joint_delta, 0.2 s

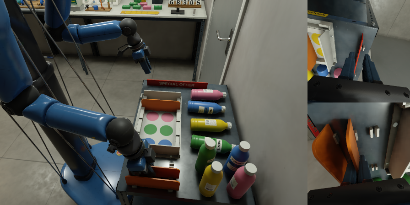R joints 12 -19 111 4 -72 -13, 388 -265 901, 34 0 -94, 0 100 0, 8. L joints 4 -32 131 2 -79 -4, 312 225 970, 34 0 -94, 0 100 0, 22. Torso joints 829. Base. Camera 442 -555 1517, -9 71 -70, 99 12 -2

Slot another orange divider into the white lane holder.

R496497548497456508492 L501500500500500499500 B500500500
